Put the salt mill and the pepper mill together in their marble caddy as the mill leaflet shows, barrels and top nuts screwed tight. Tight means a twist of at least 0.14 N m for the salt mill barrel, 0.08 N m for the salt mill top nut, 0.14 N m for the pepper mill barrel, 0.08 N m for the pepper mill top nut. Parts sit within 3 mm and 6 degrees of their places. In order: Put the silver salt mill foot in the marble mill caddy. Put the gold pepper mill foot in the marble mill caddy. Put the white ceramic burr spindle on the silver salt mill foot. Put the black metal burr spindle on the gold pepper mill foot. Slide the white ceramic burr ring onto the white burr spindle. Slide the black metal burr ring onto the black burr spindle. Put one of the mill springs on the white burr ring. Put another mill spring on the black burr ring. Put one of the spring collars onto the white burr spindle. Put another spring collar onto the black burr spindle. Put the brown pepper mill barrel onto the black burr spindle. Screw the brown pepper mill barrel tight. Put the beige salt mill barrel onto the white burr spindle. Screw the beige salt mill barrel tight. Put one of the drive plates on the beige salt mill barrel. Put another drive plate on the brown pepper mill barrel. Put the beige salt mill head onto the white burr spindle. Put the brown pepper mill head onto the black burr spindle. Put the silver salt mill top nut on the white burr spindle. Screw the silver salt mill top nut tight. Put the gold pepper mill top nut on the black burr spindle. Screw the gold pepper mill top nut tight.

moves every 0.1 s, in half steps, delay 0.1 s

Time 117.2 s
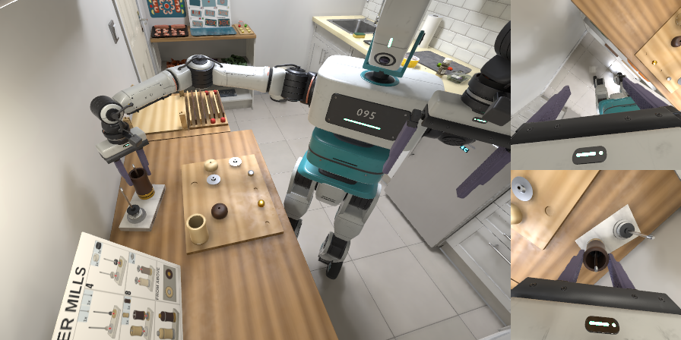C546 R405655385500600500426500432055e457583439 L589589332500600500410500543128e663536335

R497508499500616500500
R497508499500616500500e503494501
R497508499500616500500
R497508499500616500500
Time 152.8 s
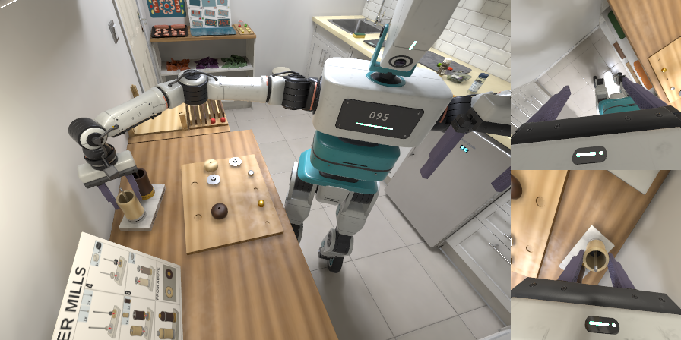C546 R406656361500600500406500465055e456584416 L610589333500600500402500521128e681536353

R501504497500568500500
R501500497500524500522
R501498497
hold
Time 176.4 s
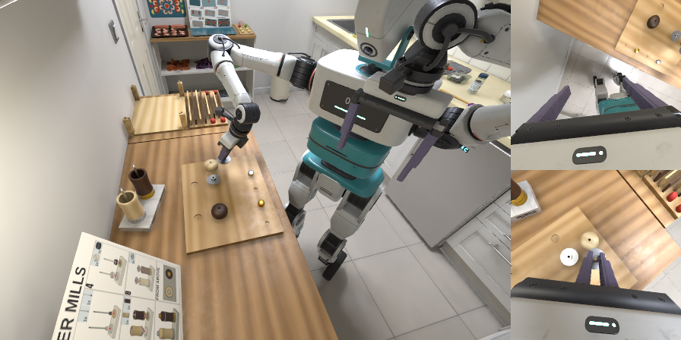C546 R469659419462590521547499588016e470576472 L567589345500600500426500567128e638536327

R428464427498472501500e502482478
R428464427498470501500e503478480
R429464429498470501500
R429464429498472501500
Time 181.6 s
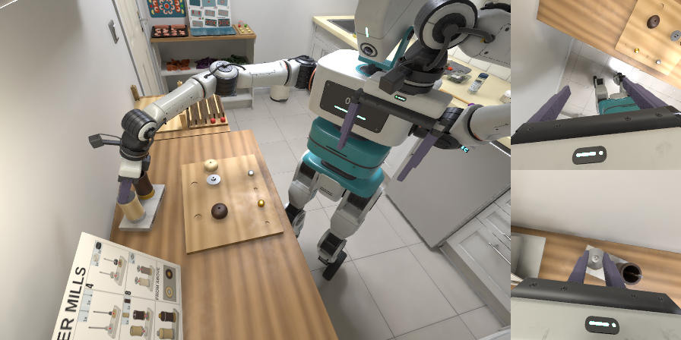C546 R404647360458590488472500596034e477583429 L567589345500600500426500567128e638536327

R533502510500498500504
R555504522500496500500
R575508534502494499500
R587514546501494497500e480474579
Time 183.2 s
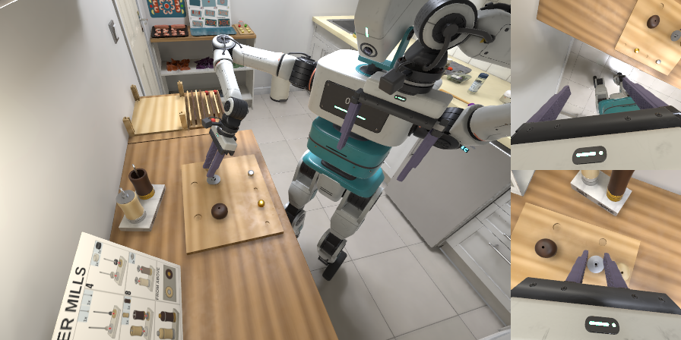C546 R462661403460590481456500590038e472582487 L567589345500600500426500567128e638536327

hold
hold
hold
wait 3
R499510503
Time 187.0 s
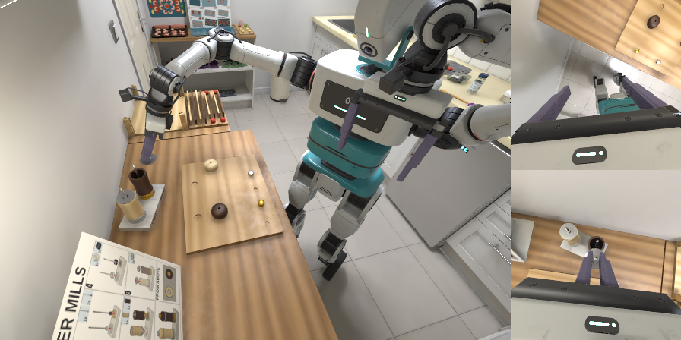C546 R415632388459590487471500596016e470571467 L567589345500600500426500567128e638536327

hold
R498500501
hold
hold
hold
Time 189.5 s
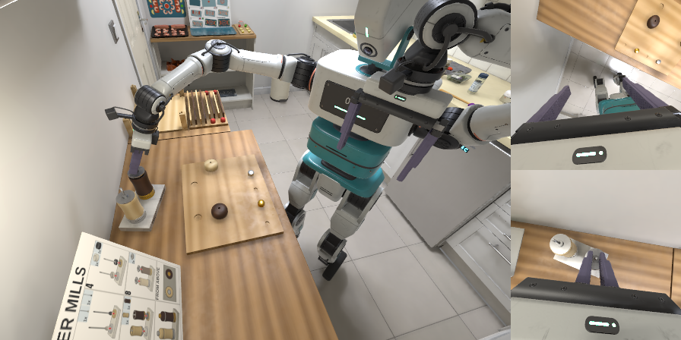C546 R403645385458590487472500596016e469577458 L567589345500600500426500567128e638536327

R500510500
R500510500
R500508500
hold
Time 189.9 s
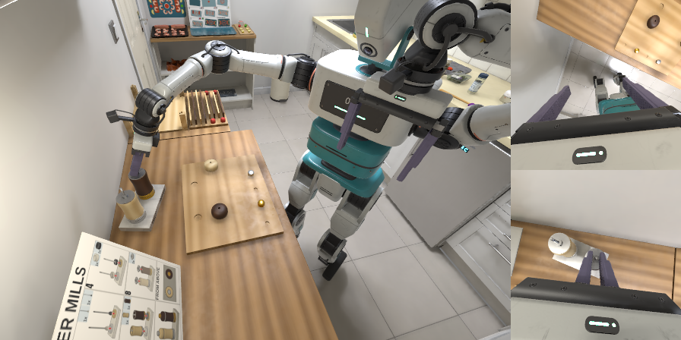C546 R403647385458590488472500596016e469578458 L567589345500600500426500567128e638536327

hold
R500504500500500500517
hold
hold
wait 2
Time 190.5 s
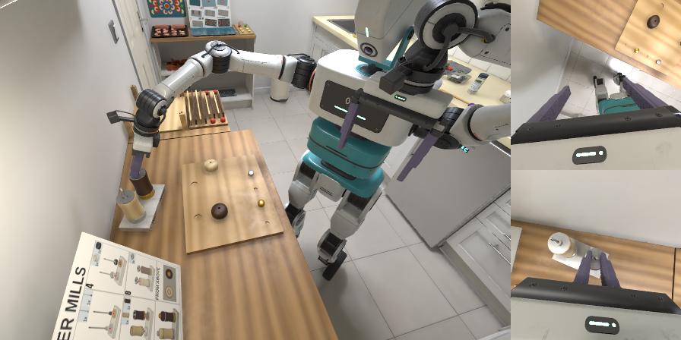C546 R403647385458590488472500596031e469578458 L567589345500600500426500567128e638536327

hold
R503500501
R515500506
R531500511500500500540
R553502519500500500540
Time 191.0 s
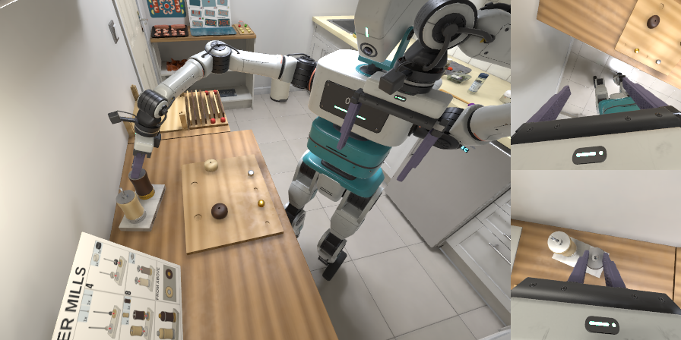C546 R405647385458590488472500596033e469578459 L567589345500600500426500567128e638536327

R571506530502500499540
R578510539502500499540e504492562
R582516546499500498528e506496565
R582524553
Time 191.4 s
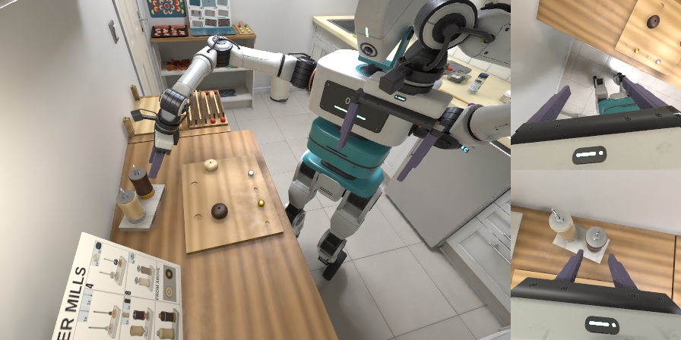C546 R419649391457590488472500596072e469577470 L567589345500600500426500567128e638536327

R577528558
R572530561
R570532562
R571534564
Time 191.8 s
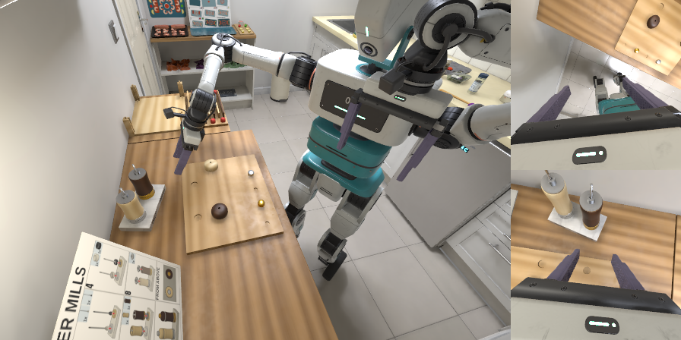C546 R436654403457590487472501596078e472580486 L567589345500600500426500567128e638536327

R571532564
R567530559
R558528553
R544522540
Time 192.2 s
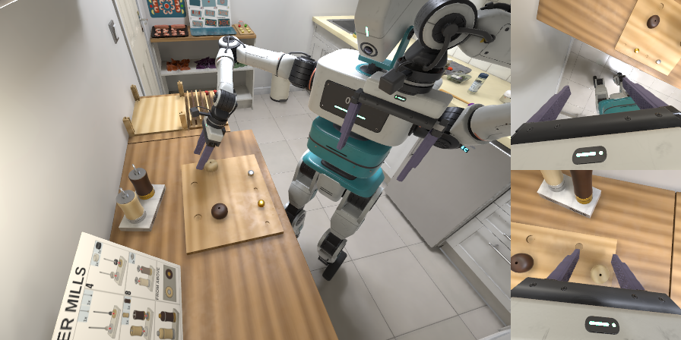C546 R453661418458590487472501596078e478587502 L567589345500600500426500567128e638536327

R530514527
R516506512
R505502504
hold
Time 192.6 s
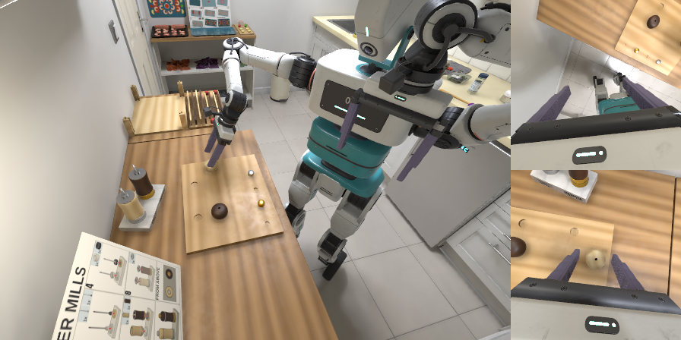C546 R458664423458590487472501596078e480588505 L567589345500600500426500567128e638536327

hold
R500500500
hold
hold
R500512500
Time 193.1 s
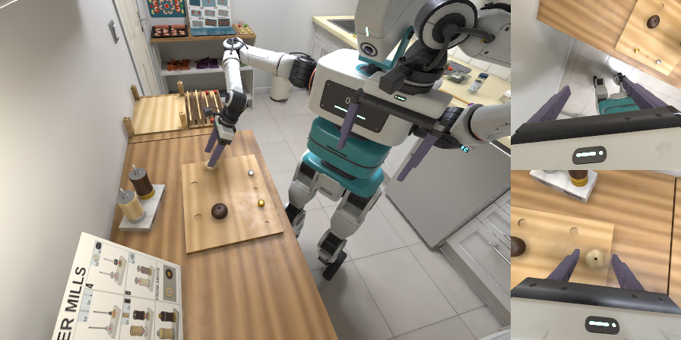C546 R458664423458590487472500596078e480588505 L567589345500600500426500567128e638536327

R501524502
R499536503
R499544503
R501542502
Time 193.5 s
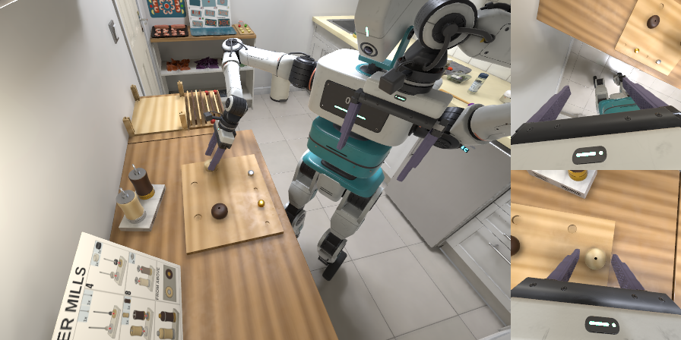C546 R458671424458590487472500596078e479589504 L567589345500600500426500567128e638536327

R501530502
R500514500
R500504500
hold
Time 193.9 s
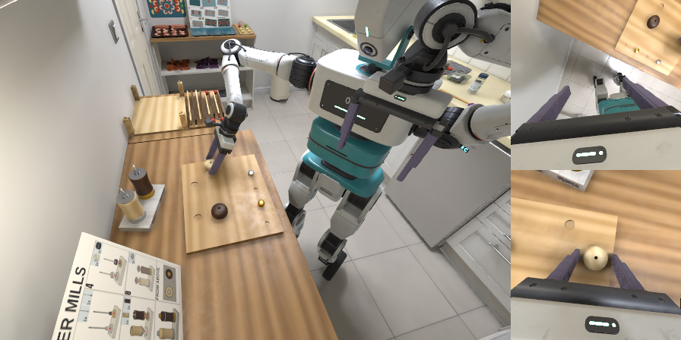C546 R458675424458590487472500596078e478590503 L567589345500600500426500567128e638536327

R500500500500500500467
hold
hold
hold
hold
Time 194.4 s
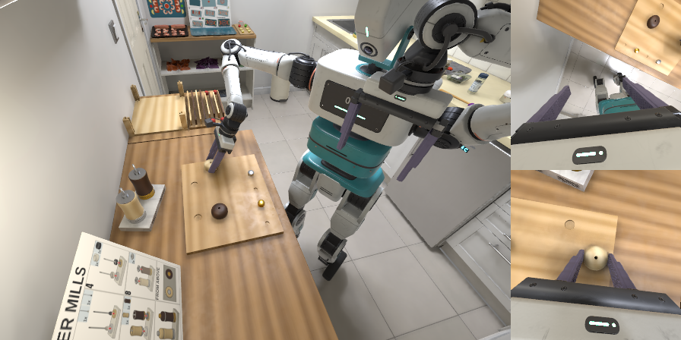C546 R458675424458590487472500596057e478590503 L567589345500600500426500567128e638536327

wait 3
R496486493
R489472483
R474464464
R458458443
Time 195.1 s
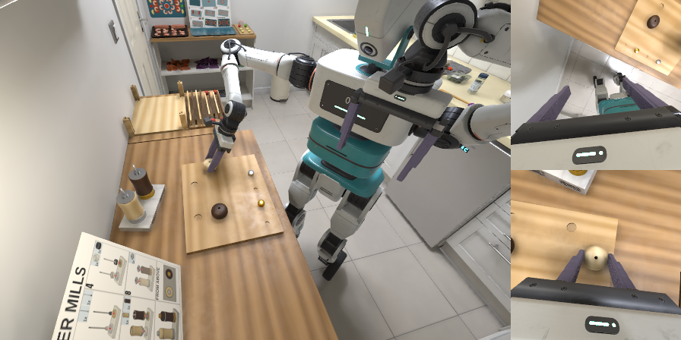C546 R457672422458590487472500596057e478589502 L567589345500600500426500567128e638536327

R450454429e474470435
R447450424
R447448424
R447450424
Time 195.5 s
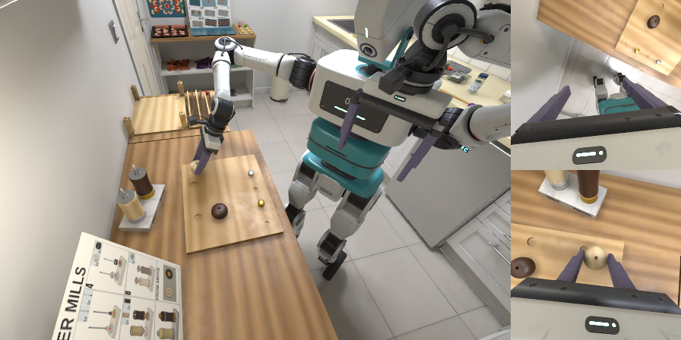C546 R447663408458590488472500596057e472584489 L567589345500600500426500567128e638536327

R445450425
R445450425
R445450425e496474425
R447450424
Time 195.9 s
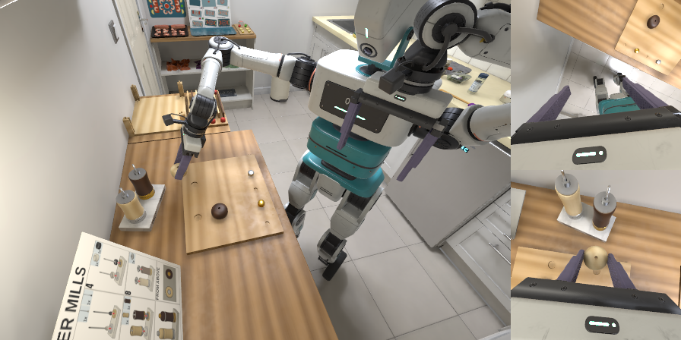C546 R434651389459590488472500596057e469577469 L567589345500600500426500567128e638536327

R447448424499500503500
R446452427
R447454428
R453456435
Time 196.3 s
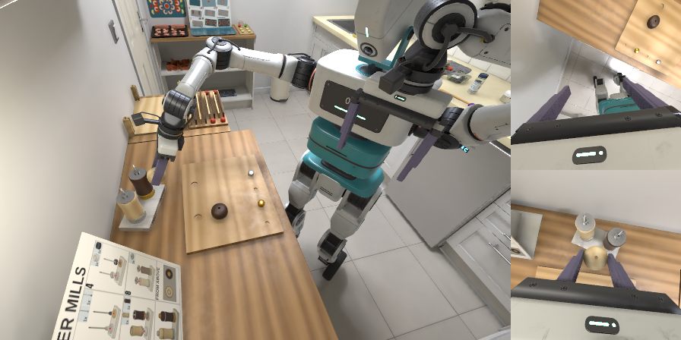C546 R422640373459590488472500596057e471574451 L567589345500600500426500567128e638536327

R463466449
R476478468
R487490484
hold
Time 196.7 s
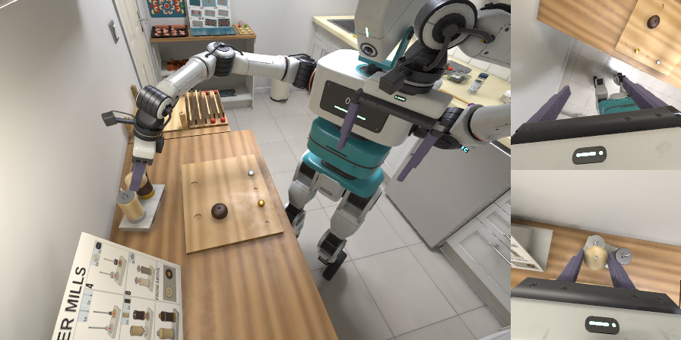C546 R415634364458590488472500596057e473574441 L567589345500600500426500567128e638536327

R498500501
hold
hold
hold
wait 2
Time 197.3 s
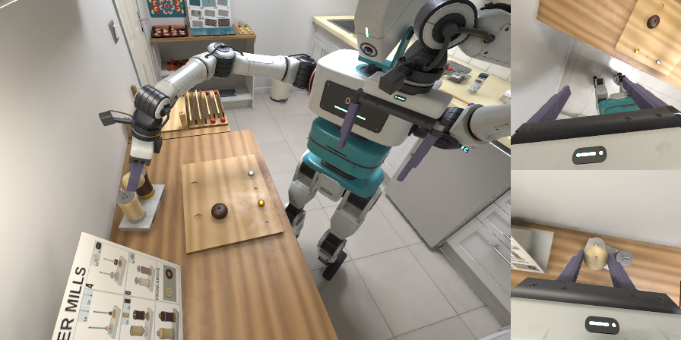C546 R415633363458590488472500596057e474574440 L567589345500600500426500567128e638536327

R474500494
R451502486
R450508484
R460510485
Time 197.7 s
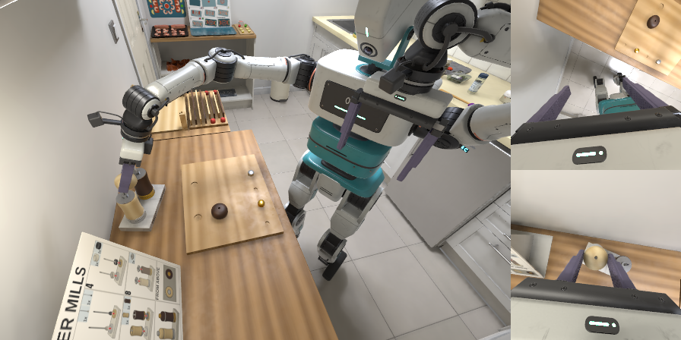C546 R408634361458590488472500596057e475576435 L567589345500600500426500567128e638536327

R477512495
R493514499
R497518499
R500526500
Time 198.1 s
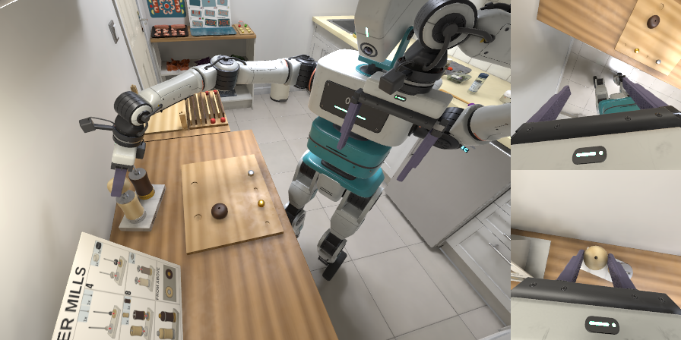C546 R404637360458590488472500596057e477579429 L567589345500600500426500567128e638536327

R500532500
R500532500
R500520500
hold
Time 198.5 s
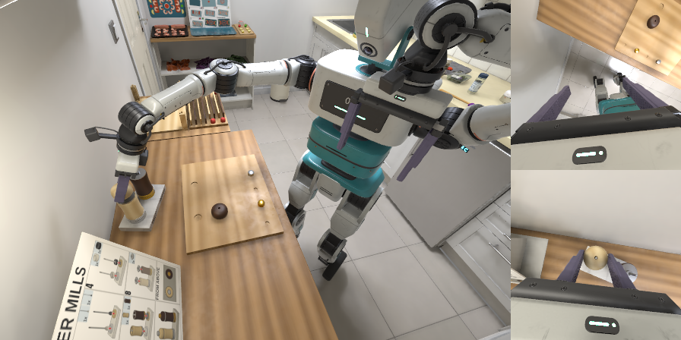C546 R404643360458590488472500596057e477582429 L567589345500600500426500567128e638536327

hold
hold
R500502500
R500504500
R500506500
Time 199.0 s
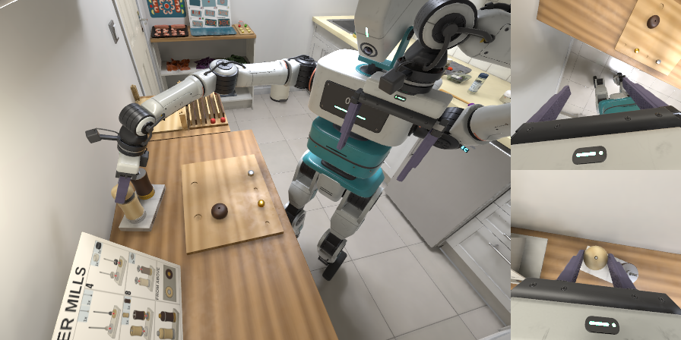C546 R404644360458590488472500596057e477582429 L567589345500600500426500567128e638536327

R500510500
R500514500
R500516500
R500510500
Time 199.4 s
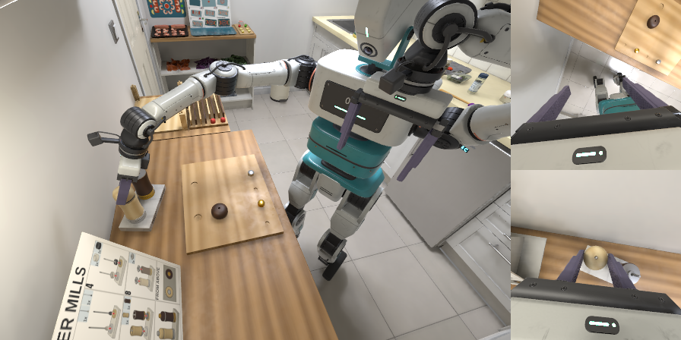C546 R404646360458590488472500596057e476583429 L567589345500600500426500567128e638536327

hold
hold
R500502500502500499517
hold
R500502500500500500500
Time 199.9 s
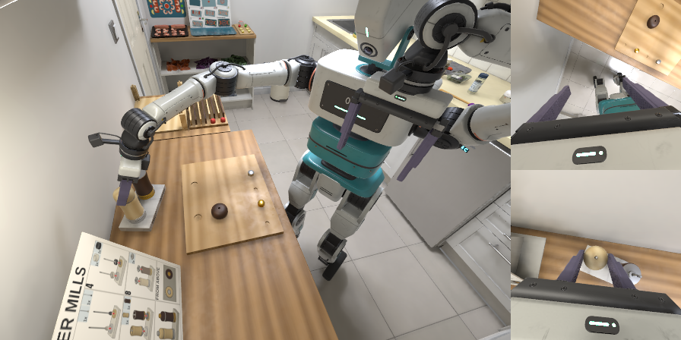C546 R404647360458590488472500596057e477584429 L567589345500600500426500567128e638536327

hold
hold
hold
R503500501
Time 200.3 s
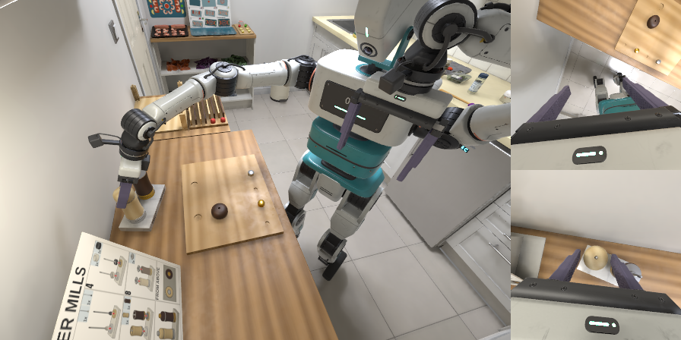C546 R404647360458590488472500596074e477584429 L567589345500600500426500567128e638536327

R514500504500498500500
R532502508500496500504
R557504512500492500500
R578510514500488500500e478474564
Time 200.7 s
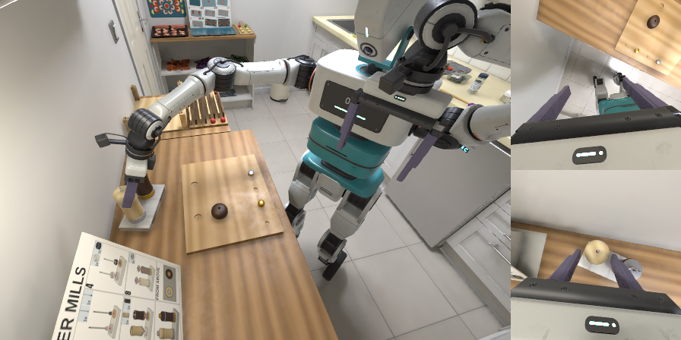C546 R411648362458590486469500595078e473581438 L567589345500600500426500567128e638536327

R591518512499488498500e484480559
R599524510501486497500
R600528507502486499500
R599528505502486499500
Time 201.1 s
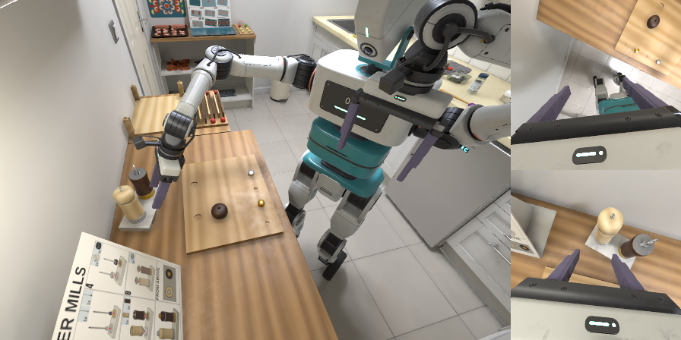C546 R429652364459590483460500592078e471579447 L567589345500600500426500567128e638536327

R600528507501486497500
R600528507501486497500
R600528507501486497500
R600528507501486497500
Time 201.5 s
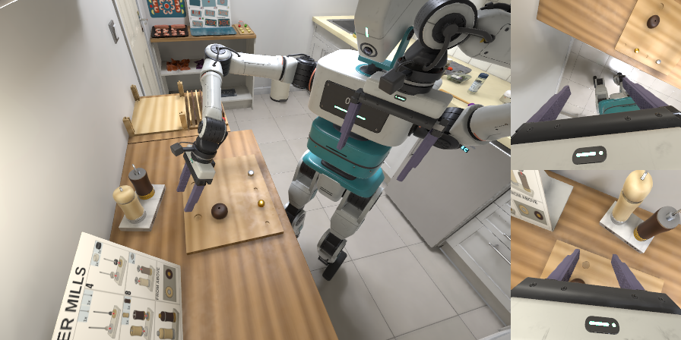C546 R451657365461590478451500587078e470579452 L567589345500600500426500567128e638536327

R592526507500486500500e501502493
R585524506500486500500e502498487
R565518503499490498500
R542512502501494497500
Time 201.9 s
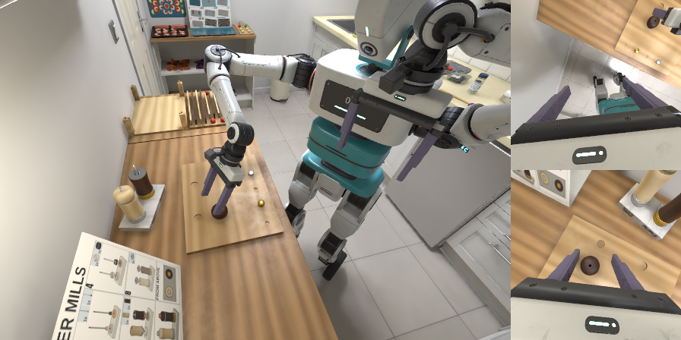C546 R471663366464589474442500582078e470579450 L567589345500600500426500567128e638536327

R522506502
hold
hold
hold
hold
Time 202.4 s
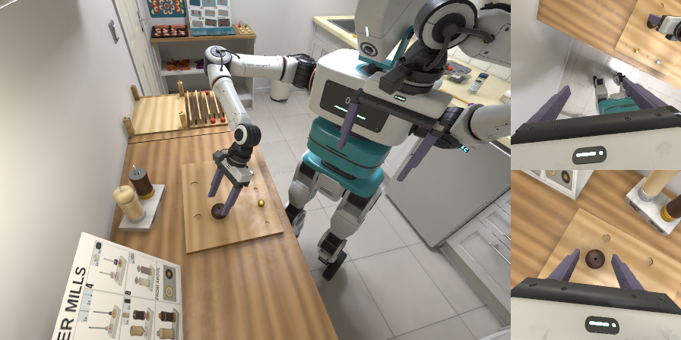C546 R474664366465590474441500581078e470580450 L567589345500600500426500567128e638536327

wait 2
R500512500
R501524502
R501538502
R500546500
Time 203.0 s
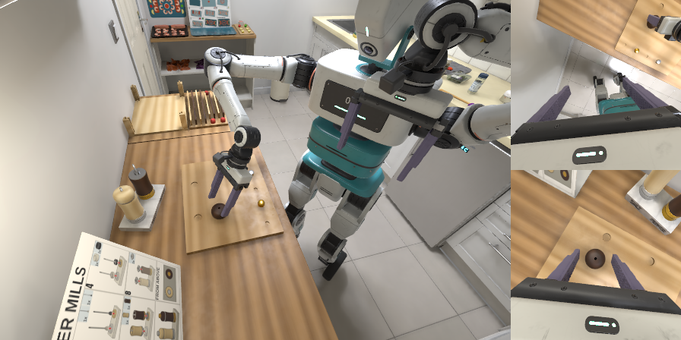C546 R474667367465590474441500581078e470582449 L567589345500600500426500567128e638536327

R500542500
R500528500
R500514500
hold
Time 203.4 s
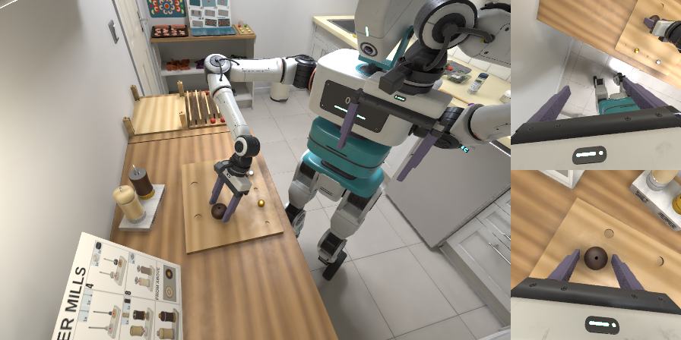C546 R474675367465590474441500581078e470585448 L567589345500600500426500567128e638536327

hold
R501500502500500500467
hold
hold
hold
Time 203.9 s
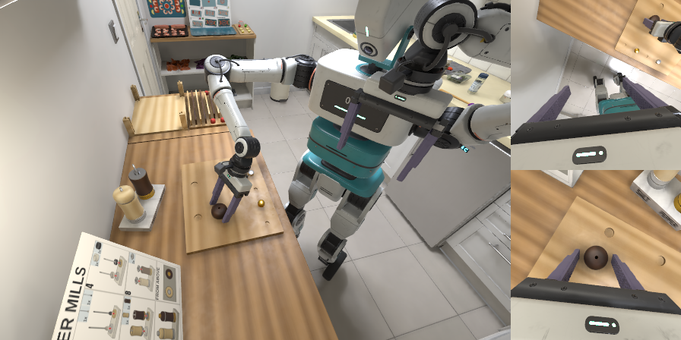C546 R474675367465590474441500581061e470586448 L567589345500600500426500567128e638536327

hold
hold
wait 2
R492486502
R481472506500502500500
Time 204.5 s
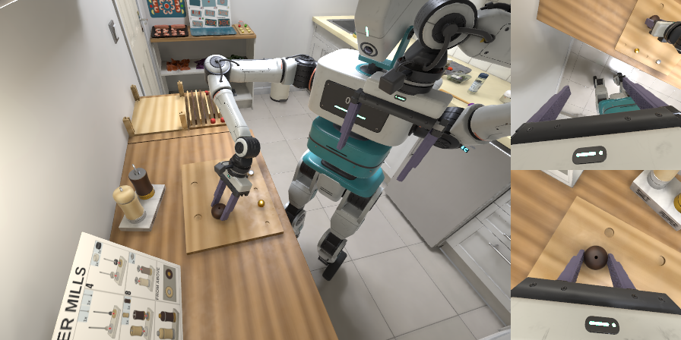C546 R474674367465590474441500581056e470585448 L567589345500600500426500567128e638536327

R458458514500508500500e496476530
R435450522500512500500e496474539
R420446528500512500500e497476545
R414444531500514500500e499478544
